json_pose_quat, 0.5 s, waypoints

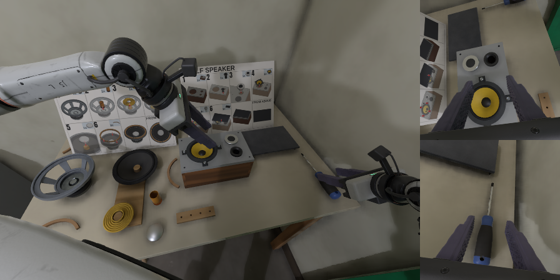R 556 -268 63, 62 20 -76, 49 -85 18, 56. L 461 134 215, 35 -44 -83, -87 -48 -11, 60. Base. Head 18 46. Camera 146 25 536, 66 22 -72, 31 -95 0
{"right": {"position": [0.556, -0.268, 0.063], "rotation": [0.007, -0.897, -0.271, -0.349], "gripper": 0.056}, "left": {"position": [0.461, 0.134, 0.215], "rotation": [0.101, 0.817, -0.498, 0.273], "gripper": 0.060}, "base": [0.000, 0.000, 0.000], "head": [0.318, 0.801]}

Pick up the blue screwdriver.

{"left": {"position": [0.471, 0.136, 0.232], "rotation": [0.117, 0.882, -0.331, 0.315]}, "head": [0.317, 0.801]}
